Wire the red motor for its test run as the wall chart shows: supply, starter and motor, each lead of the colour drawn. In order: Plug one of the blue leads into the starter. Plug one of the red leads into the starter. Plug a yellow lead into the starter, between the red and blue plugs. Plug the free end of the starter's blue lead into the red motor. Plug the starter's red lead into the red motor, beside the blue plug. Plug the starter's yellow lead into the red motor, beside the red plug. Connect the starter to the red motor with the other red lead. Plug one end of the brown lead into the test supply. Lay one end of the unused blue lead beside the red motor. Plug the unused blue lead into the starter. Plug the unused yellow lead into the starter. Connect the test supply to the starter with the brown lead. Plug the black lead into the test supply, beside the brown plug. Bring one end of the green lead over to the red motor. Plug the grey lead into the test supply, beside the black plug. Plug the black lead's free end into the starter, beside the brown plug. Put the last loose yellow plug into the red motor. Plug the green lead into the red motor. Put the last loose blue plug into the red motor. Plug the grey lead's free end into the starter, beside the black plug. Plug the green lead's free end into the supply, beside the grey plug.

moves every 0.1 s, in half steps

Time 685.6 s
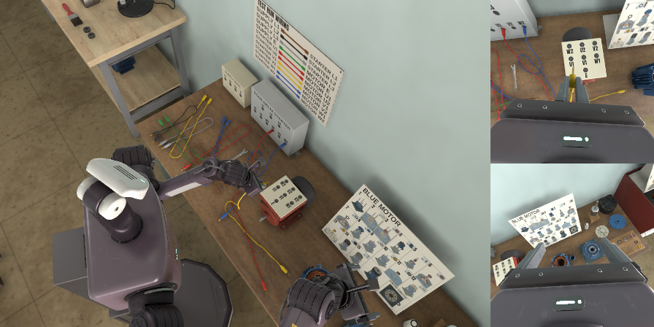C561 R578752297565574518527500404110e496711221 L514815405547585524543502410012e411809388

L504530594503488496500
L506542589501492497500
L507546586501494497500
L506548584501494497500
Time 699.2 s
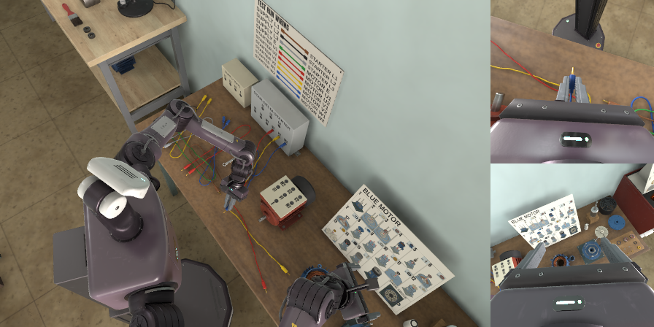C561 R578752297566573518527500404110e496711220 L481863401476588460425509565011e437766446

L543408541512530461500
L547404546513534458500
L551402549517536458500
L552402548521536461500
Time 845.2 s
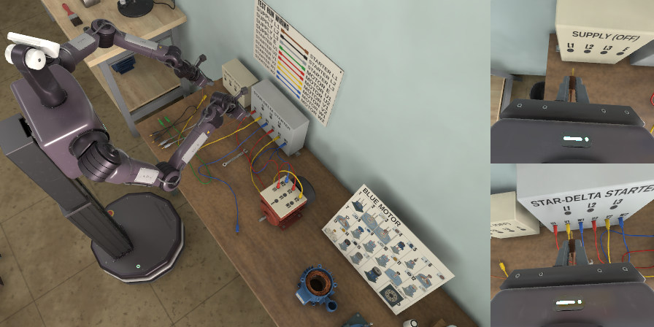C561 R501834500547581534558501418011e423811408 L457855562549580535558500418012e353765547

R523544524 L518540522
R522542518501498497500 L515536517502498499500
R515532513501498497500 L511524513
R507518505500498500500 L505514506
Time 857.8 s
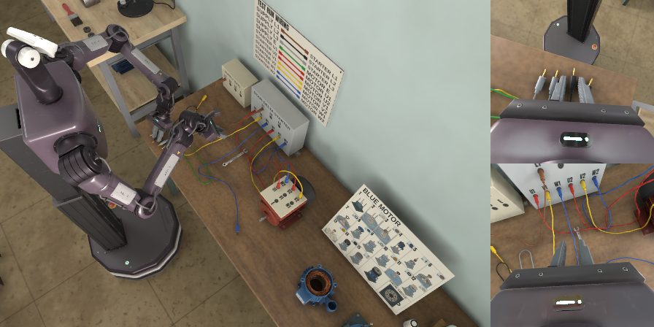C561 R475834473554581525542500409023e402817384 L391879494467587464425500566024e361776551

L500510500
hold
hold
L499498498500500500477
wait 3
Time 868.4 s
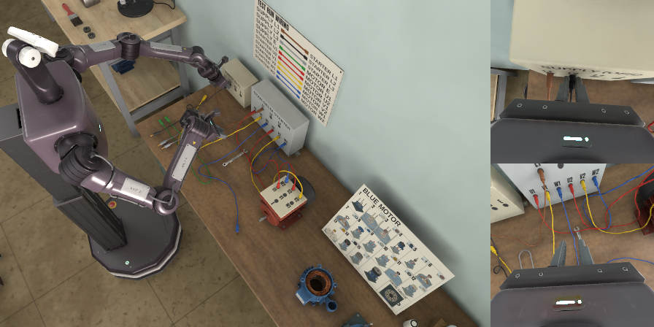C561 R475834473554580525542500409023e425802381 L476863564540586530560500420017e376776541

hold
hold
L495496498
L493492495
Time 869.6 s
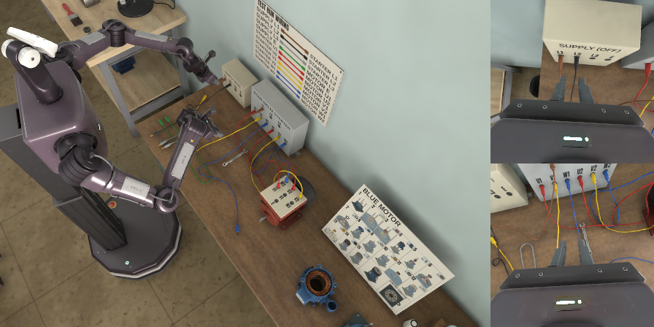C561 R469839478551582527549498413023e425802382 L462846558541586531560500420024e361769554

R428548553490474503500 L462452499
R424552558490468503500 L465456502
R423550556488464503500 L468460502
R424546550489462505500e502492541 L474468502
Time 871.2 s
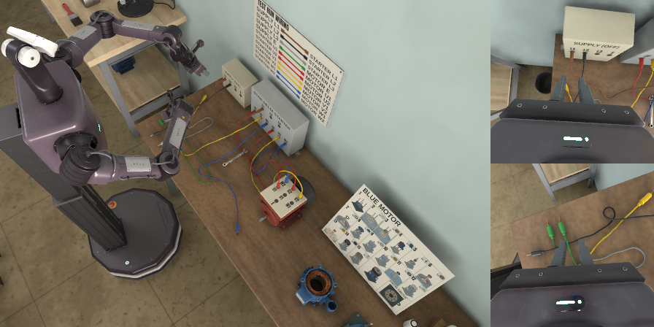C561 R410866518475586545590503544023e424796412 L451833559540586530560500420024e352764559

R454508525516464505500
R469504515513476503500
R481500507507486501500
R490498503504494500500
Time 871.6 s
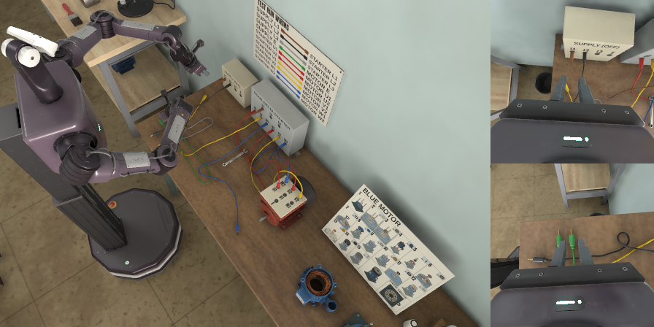C561 R402867522464581546579500562023e421795417 L451833559540586530560500420024e352764559

hold
R500500496
hold
hold
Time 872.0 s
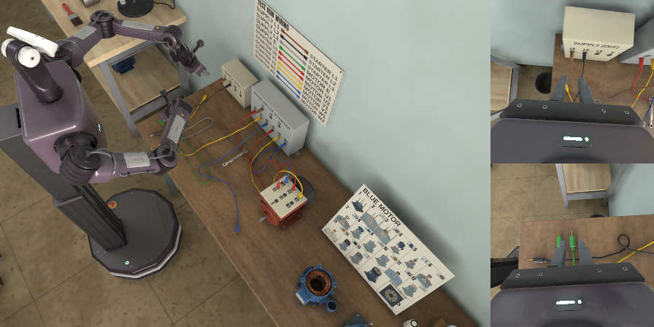C561 R402867523463581547578500562023e421796417 L451833559540586530560500420024e352764559

hold
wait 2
R496516500501500502500
R491534504
R488542508
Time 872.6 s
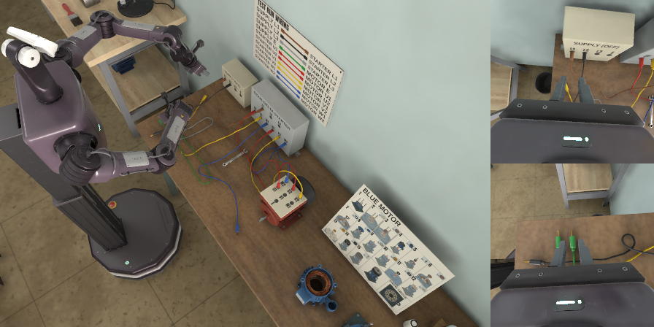C561 R401873524463580547578500562023e420796419 L451833558540586530560500420024e352764559

R489540510
R492532506
R495520503
R496508497
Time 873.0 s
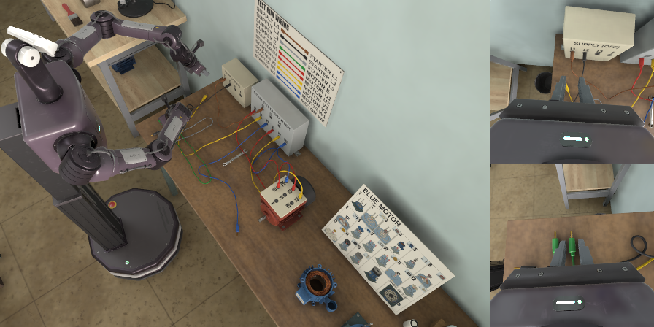C561 R400879525463580547578500562023e415797423 L451833559540586530560500420024e352764559

R498500496500500500500
hold
hold
R498498496500500500477
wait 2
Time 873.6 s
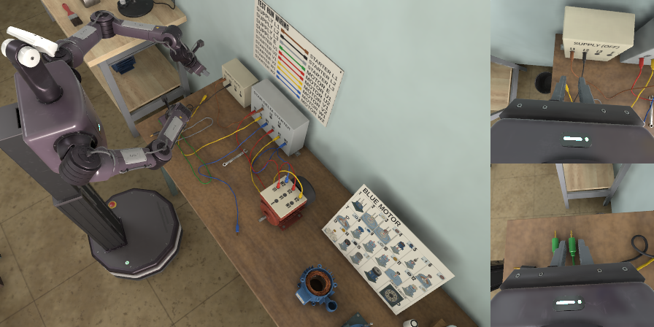C561 R400879525462580546578501562023e415797424 L451833559540586530560500420024e352764559

hold
hold
hold
hold
R500492496
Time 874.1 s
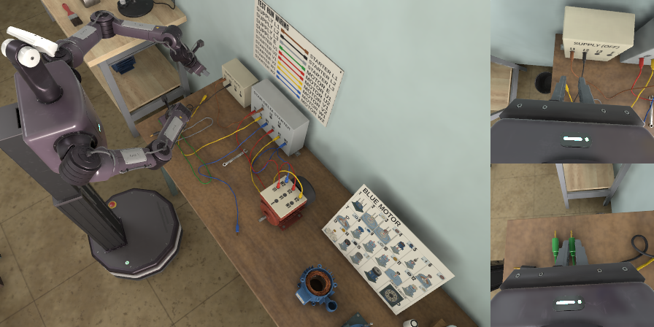C561 R400879525462580546578501562011e415797423 L451833559540586530560500420024e352764559

R502484495
R505472488
R513462480500502500500
R523450469500506500500
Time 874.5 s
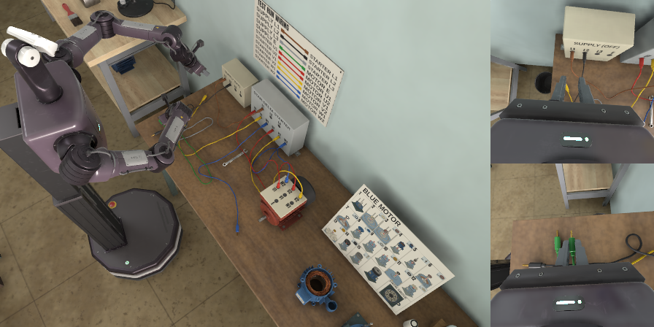C561 R401874523463580547579500562011e419797419 L451833559540586530560500420024e352764559

R532444456497510499500
R542440441496514500500e541492438
R551438432496518500500e541488429
R557440425495520498500
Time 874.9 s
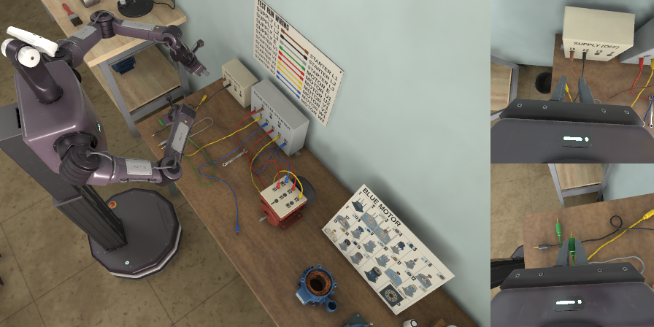C561 R411861512469582549585501552011e427796404 L451833558540586530560500420024e352764559

R557440421495522498500 L498498496500502500500
R559442420495522498500 L497500495501506502500
R562444418496522500500 L496502491504510505500
R565448415496524500500 L495508485506520508500
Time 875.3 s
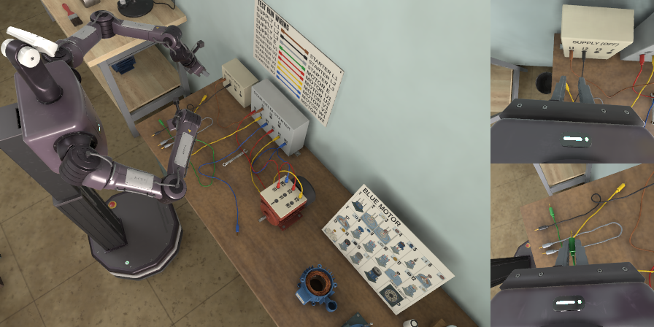C561 R425848494479584550593501537011e433793385 L451833558540587530556502417024e352764559

R564454413497526499500 L493514477506530513500
R566460412497526499500 L489520470509540518500
R568464411497526499500 L489522463511548519500
R570468410499526498500 L489524463511552519500
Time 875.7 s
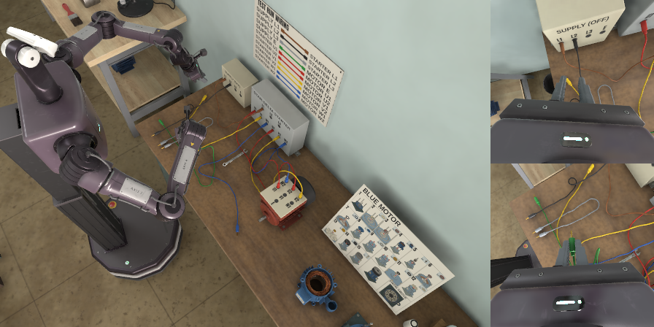C561 R440839475490585551599501517011e433788367 L449838552537590524529514405024e353764558

R570470410502526499500 L488526461510554520500
R570474410502526499500 L488526461509554518500
R570482408502528499500 L486526462509554518500e516494497
R570488408502528499500e476464427 L487526464508554516500
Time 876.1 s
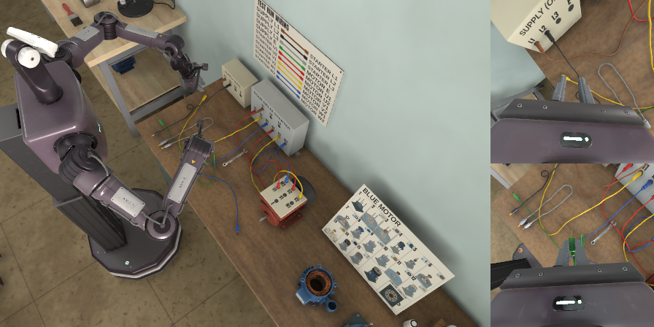C561 R456833454502585553600500496011e429782348 L447844544532593516485522404024e356764558

R568494411504526498500 L489524463507556514500
R562496418504524498500 L482524460507556514500
R554498429504522500500 L477524458505556515500
R540498449504516498500 L469524455503558519500
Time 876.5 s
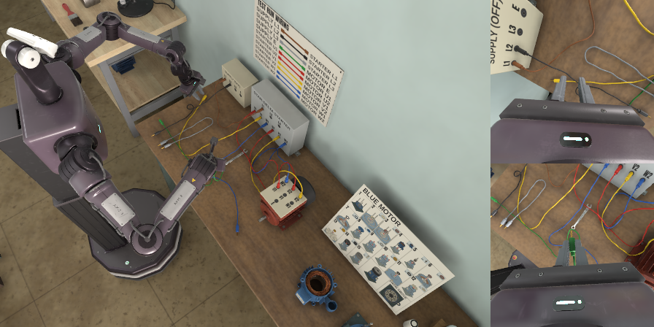C561 R470832436512583554597500478011e422774335 L444850535527596508443522421024e358764557

R525500465502510499500 L463522451502560521500
R512498483 L457522450500560522500
R504498494500502500500 L453522445497560521500
L450520444494562523500
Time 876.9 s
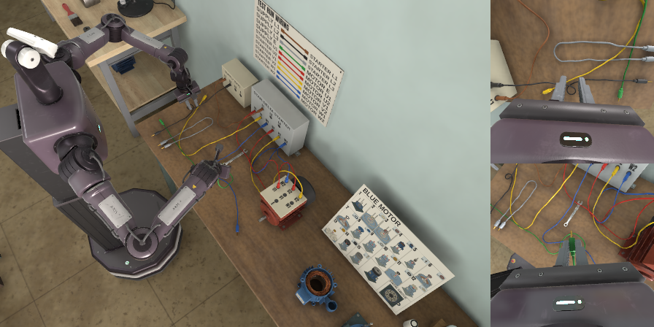C561 R474832431515583554596500473011e421773333 L435855523512599499411510456024e363764554

L448520443491562522500e531500482
L448520443489562519500e530500483
L449520442486562518500
L449518442482560518500
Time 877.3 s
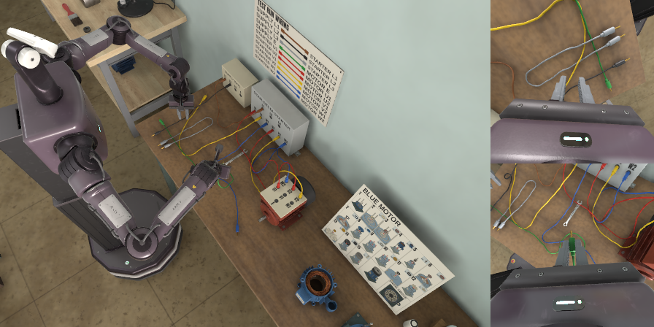C561 R474833431515583554596500473011e421773333 L424860511493599489400493503024e368765551

L449516442479560517500e536490478
L449516442478560513500e543478474
L453514445475560512500e538488473
L451514446472558511500e532504473
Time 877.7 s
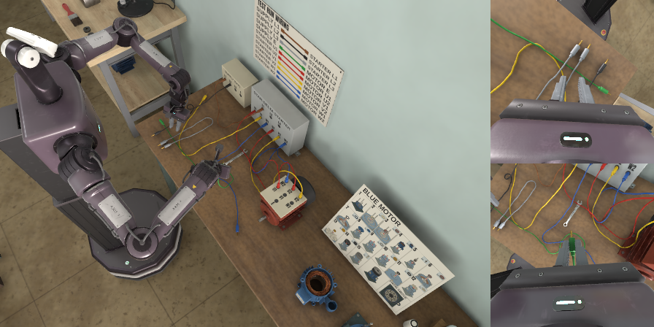C561 R474832431515583554596500473011e421772333 L413864498474595480414487549024e376763546

L452512448470554511500e527514473
L459510453472546507500e523512475
L465508461476540505500
L475504472481528503500
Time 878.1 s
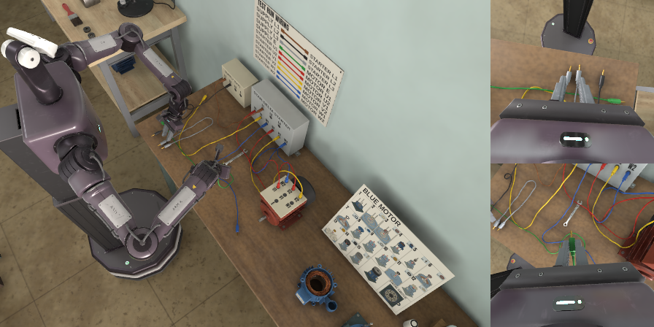C561 R474833431515583554596500473011e421772333 L404867487460588474439496579024e381765541

L485502483487516502500
L490502494494508501500
L495500498
hold
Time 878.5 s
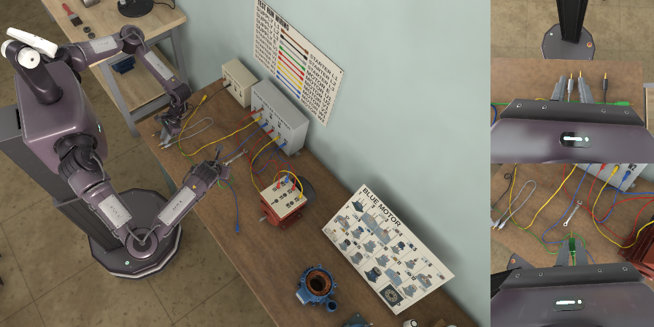C561 R474833431515583554596500473011e421772333 L402867485457586472446500584024e382766540

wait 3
R496498502 L497500504
R495498504
L497500504
hold
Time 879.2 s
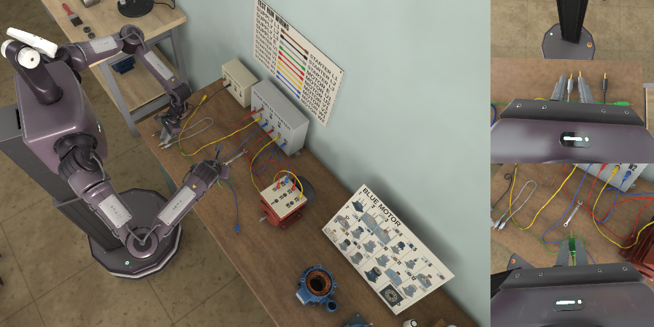C561 R474833432515583554596500473011e421773333 L402867485457586472445500584024e382766540

hold
hold
L501518497
L505536496
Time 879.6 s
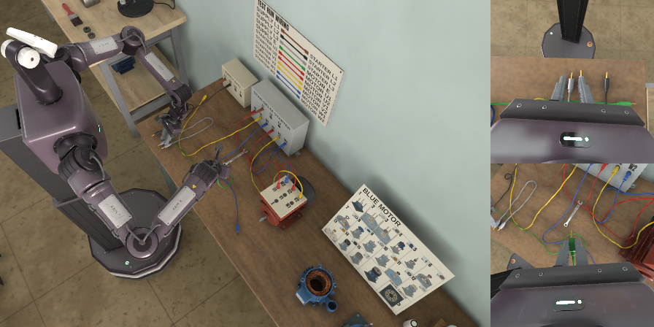C561 R474832432515583554596500473011e421773333 L403870485457586472445500584024e382767539

L505544496
L504544498
L502536499
L499524503
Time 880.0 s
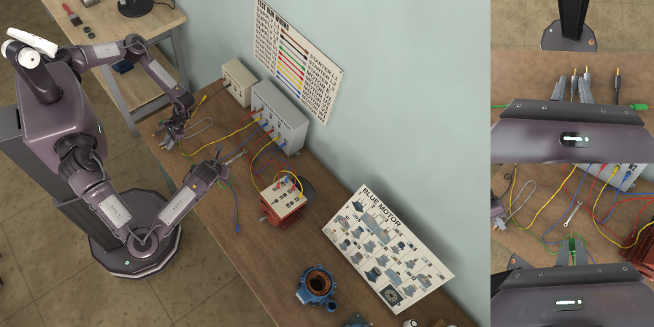C561 R474833432515583554596500473011e421773333 L404879484457586472445500584024e384772534

L496510502
hold
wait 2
L498500501500500500477
hold
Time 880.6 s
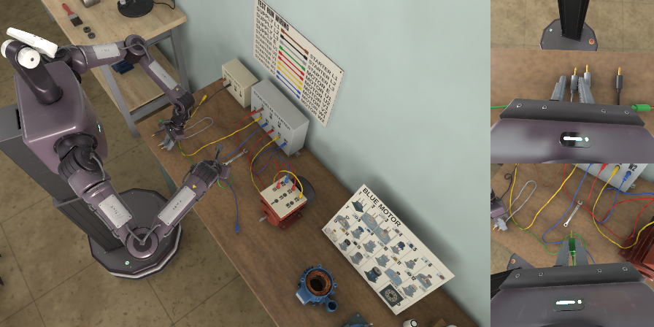C561 R474833432515583554596500473011e421773333 L404880484457586472445500584024e384773534

hold
hold
hold
hold
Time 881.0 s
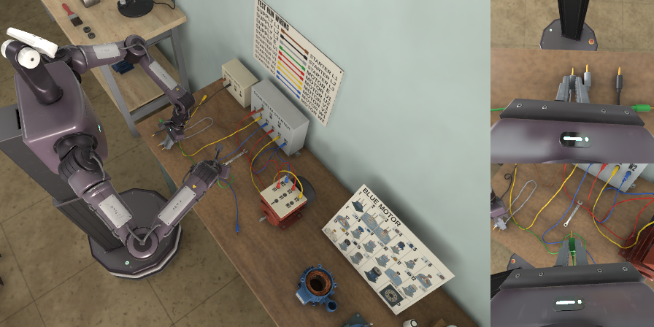C561 R474833432515583554596500473011e421773333 L404880484457586472445500584012e384773534

L498498501
L498492501
L496484500
L496472502502498499500
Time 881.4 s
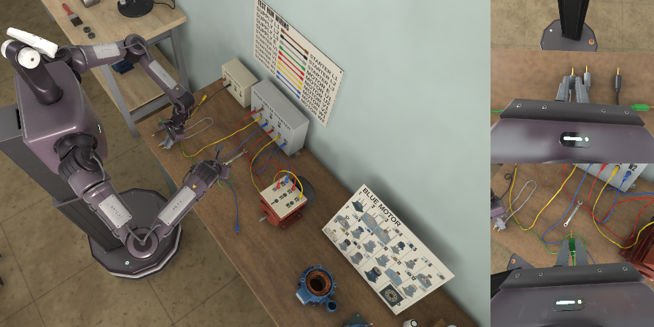C561 R474833432515583554596500473011e421773333 L404878484457586472445500584012e384772534

L499464507505494497500
L507456514512486497500
L517452521517476494500
L528452531523464493500
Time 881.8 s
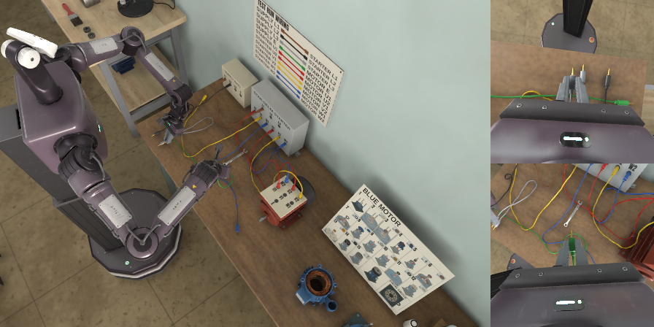C561 R474833432515583554596500473011e421773333 L406870486461588474439496579012e381767540

L539454539528456489500
L544456543531450485500
L547456546530444483500
L550454547527442482500e486472518
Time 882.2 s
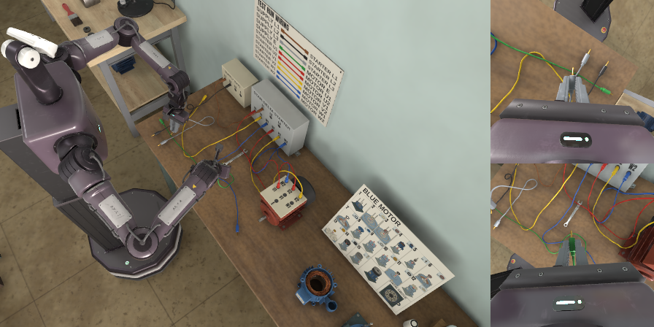C561 R474833432515583554596500473011e421773333 L417859496480597485411489545012e376761546

L547454546523442480500e487474515
L548454548523442478500e480474519
L548454548519442475500
L547454546514442475500
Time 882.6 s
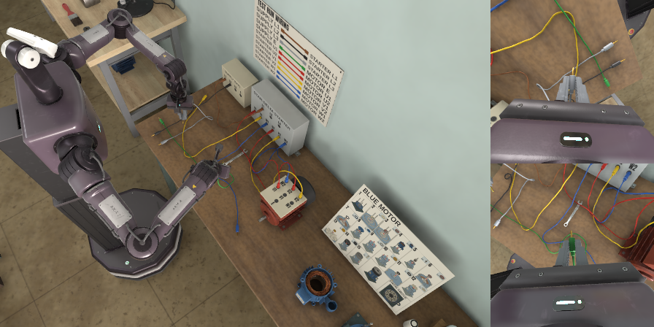C561 R474833432515583554596500473011e421773333 L428849507502600497400502500012e372755551

L549454545511442472500
L548458548508440471500
L547462546505440473500
L544474545501440475500
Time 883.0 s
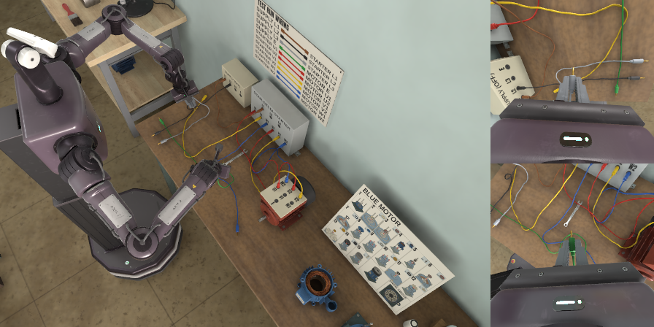C561 R474832432515583554596500473011e421773333 L439840517521597509413523457012e368753554

L542488544497440477500
L541502542493438481500e505508497
L539512543489438483500
L539514543489438483500
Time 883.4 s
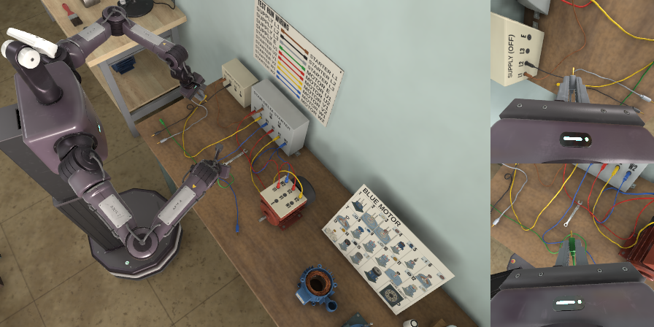C561 R474833432515583554596500473011e421773333 L449840527529594517447530421012e368755553

L536516542489438483500
L538518541487438482500
L536520542486438480500
L537520540487440478500
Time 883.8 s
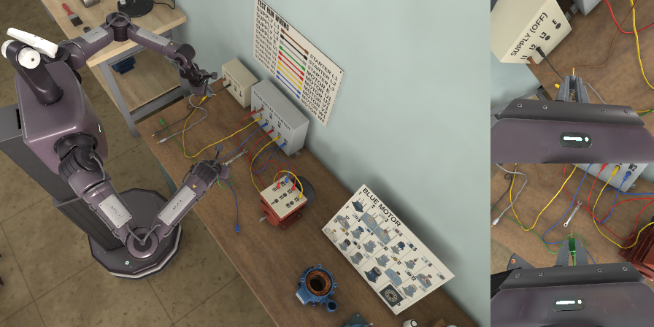C561 R474832432515583554596500473011e421773333 L458844536532592522495525403012e370761551

L536522538487442478500e516524483
L535528534488444475500e513524485
L532534529489448472500
L530540525489456474500
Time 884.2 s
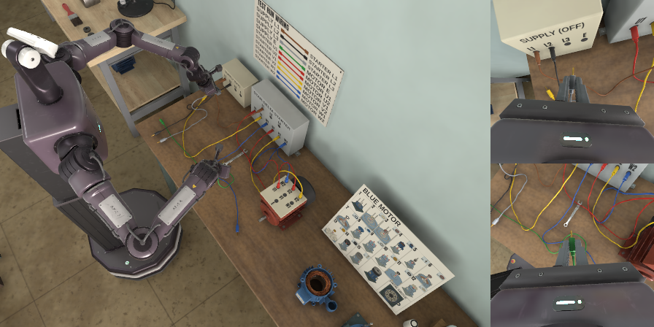C561 R474833432515583554596500473011e421773333 L467851544538588529540513409012e372767548

L528544520490464476500
L521542516495476480500
L518536514498486487500
L512526507499494494500
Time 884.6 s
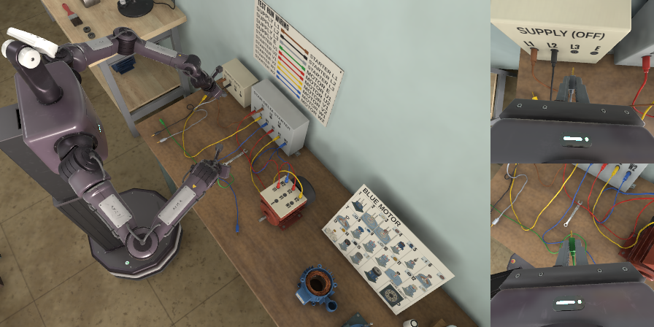C561 R474833432515583554596500473011e421773333 L472859548543584533558502419012e373774545

R497498499 L504516505499498498500
L501508502
hold
L496498500
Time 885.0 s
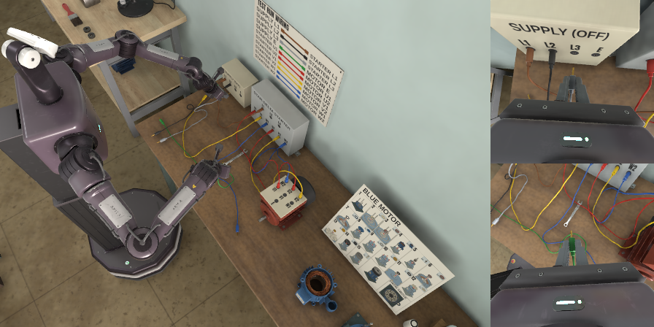C561 R474832432515583554596500473011e421773333 L474863549544584533560501420012e374775543

hold
L498498501499500498500
L502498504501500497500
L506498508
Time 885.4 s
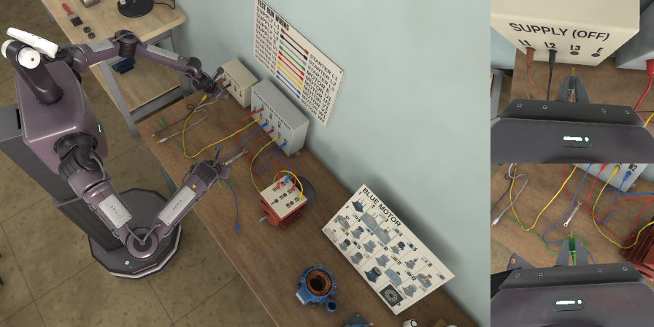C561 R474832432515583554596500473011e421773333 L474863549545583533560500420012e374775544

L512498512
L518496514501500497500
L517496512
L512498512
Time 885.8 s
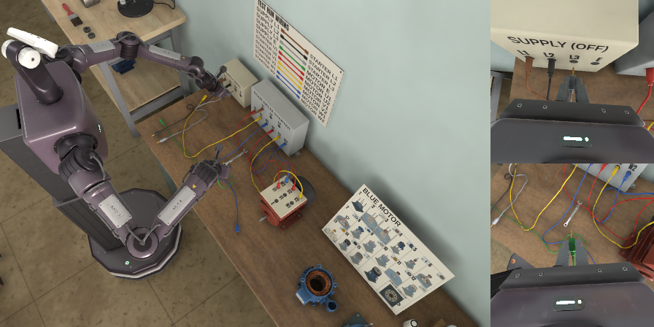C561 R474833432515583554596500473011e421773333 L478863552545582534560500420012e376775541

L511498513
L509498509
L505498506
L504496505
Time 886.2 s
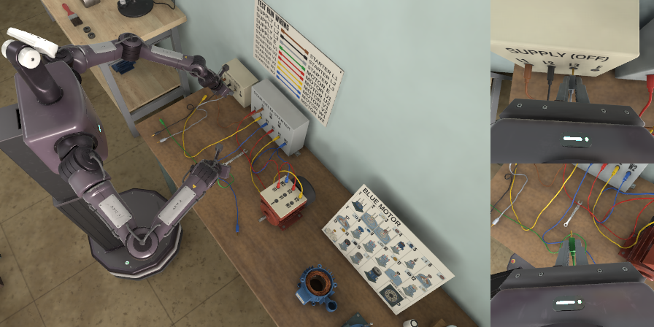C561 R474832432515583554596500473011e421773333 L480863554545583534560500420012e378775539

L502496504e514494488
hold
hold
hold
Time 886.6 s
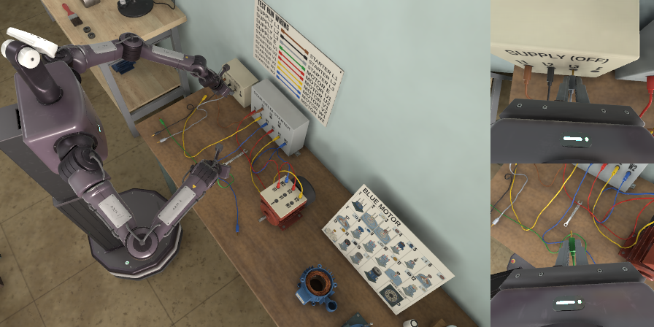C561 R474832432515583554596500473011e421772333 L481863554545583534560500420012e379774539

L508496507
L516496514
L520496517
L520496519
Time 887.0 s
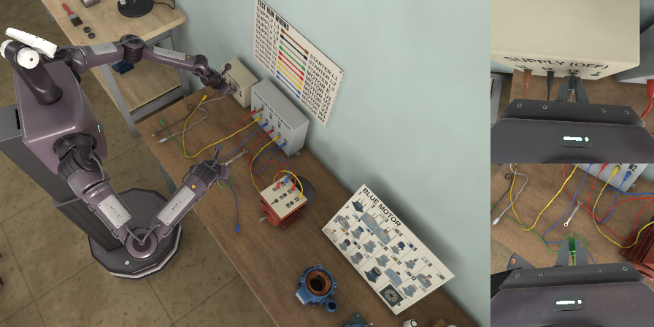C561 R474832431515583554596500473011e421773333 L482863555544583533559500420012e381775536

L520496517
hold
hold
L507496510
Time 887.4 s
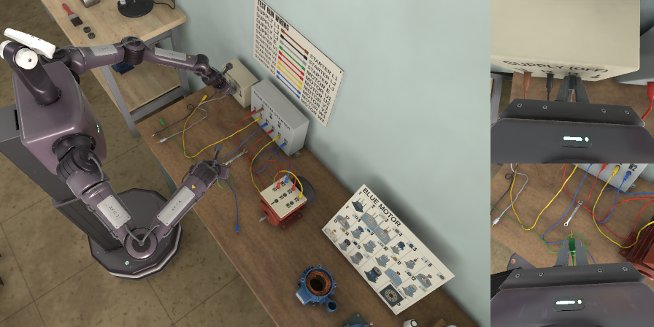C561 R473832431515583554596500473011e421773333 L483863556544584533560501420012e383775534

L503496505
L496496500
L492496497
L492496497
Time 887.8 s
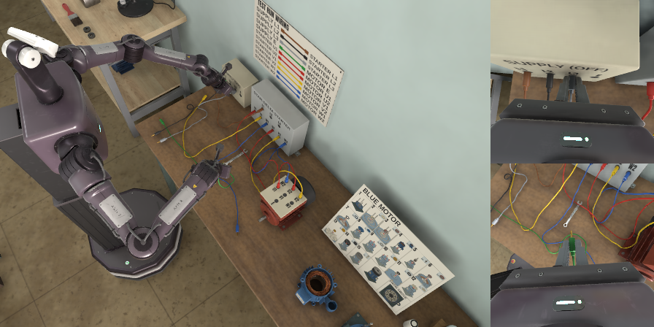C561 R474833432515583554596500473011e421773333 L483863556545583534560500420012e381775537

hold
hold
hold
L492496497500500500512
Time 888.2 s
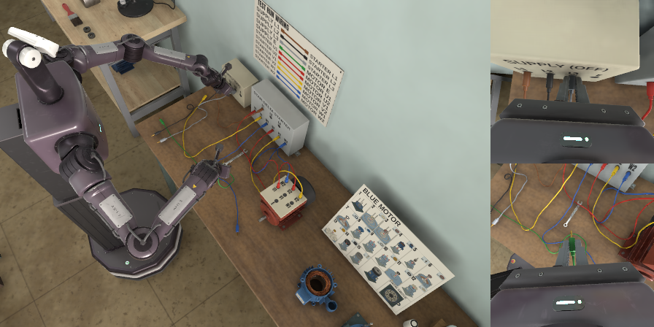C561 R474833432515583554596500473011e421772333 L483863556546582534560500420012e380775537

hold
hold
hold
L496496497
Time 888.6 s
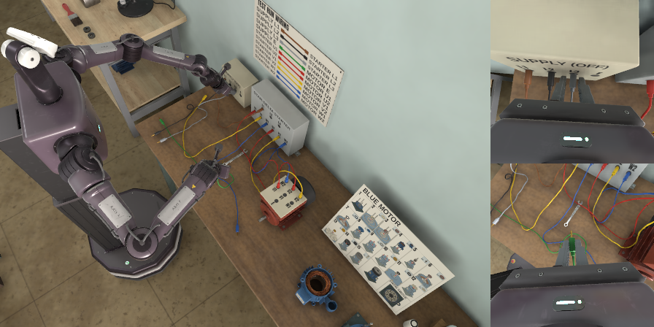C561 R474832432515583554596500473011e420772333 L482862556545582534560500420024e380775538

L494494496
L488488493
L479476488
L469464482501502502500
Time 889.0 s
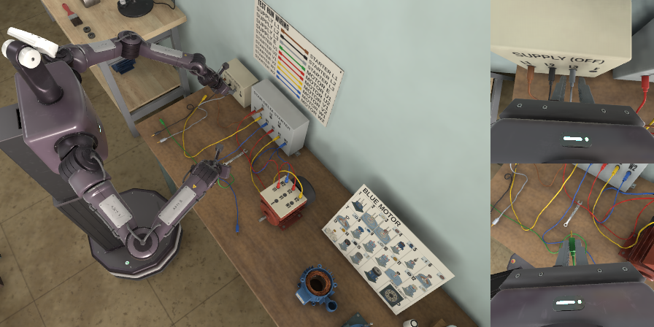C561 R474833432515583554596500473011e421773333 L480860554545583534560500420024e377774541

L462456476502508504500
L455452471504512507500e476470532
L445456469505522515500
L439464466509534522500
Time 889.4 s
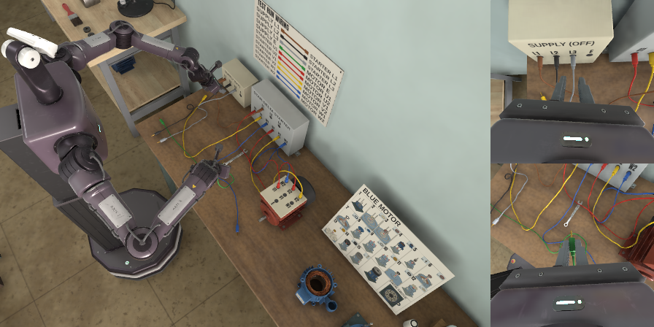C561 R474832432515583554596500473011e421773333 L471850548544584531551506414024e371768549

L430480461511546526500
L421496456511552530500
L417506454509556531500
L416510452508560530500e482482513
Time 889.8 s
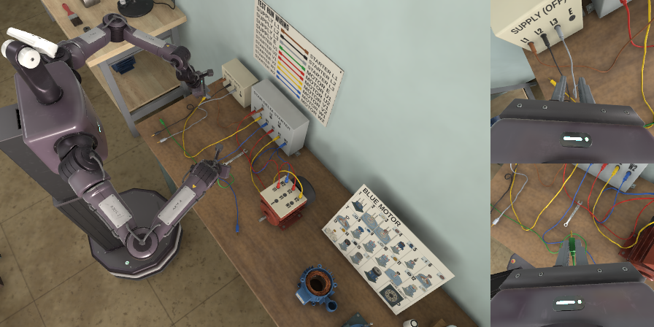C561 R474832432515583554596500473011e421773333 L454848538536590523512520403024e364763554

L414510451508562530500
L415510450505564529500
L416510452503564525500
L414510453503564523500
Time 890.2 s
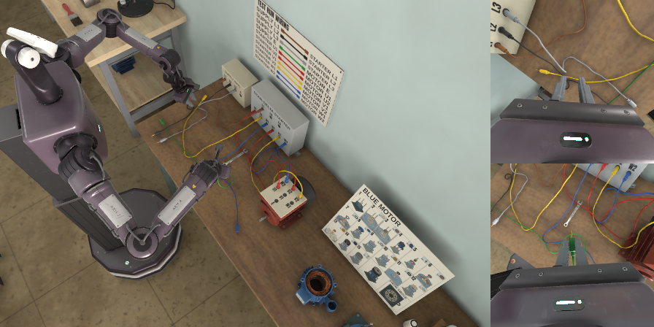C561 R474832432515583554596500473011e421773333 L434850526524596512455522413024e359760557

L414510453500564522500e482492509
L416510452498564519500e482490509
L422508454495564518500e484492508
L426506458494564519500
